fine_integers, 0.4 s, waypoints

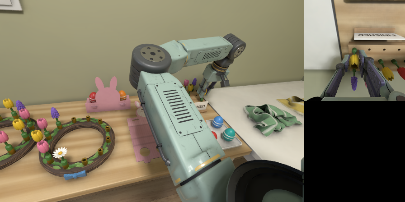R 498 -535 78, 22 -15 -96, 56 83 0, 24. Camera 311 132 455, 49 -66 -58, -77 -64 8
49822,-53508,7785,8488,27567,-1144,2365

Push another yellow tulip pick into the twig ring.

50368,-52488,12647,8493,27580,-1160,1993
